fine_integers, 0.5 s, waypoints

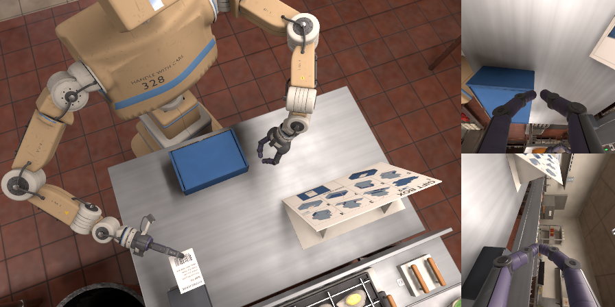R 552 -320 995, 84 53 -11, 11 4 99, 0, tips 0 -5 145, 0 6 146. L 469 95 954, -6 -42 -91, 99 -13 0, 5, tips 0 11 146, 0 -10 147. Base. Camera 669 -234 2081, -24 21 -95, 63 77 1
55217,-32033,99504,9675,17097,15534,0,0,-498,14495,0,583,14562,46865,9527,95407,21126,18636,-4733,517,0,1136,14637,0,-1041,14676,0,0,0

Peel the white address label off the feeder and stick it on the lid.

50013,-20745,99858,10322,17852,16206,0,0,1373,13426,0,-2173,12895,46871,9441,95398,21122,18644,-4716,492,0,1206,14581,0,-983,14659,1,5,4
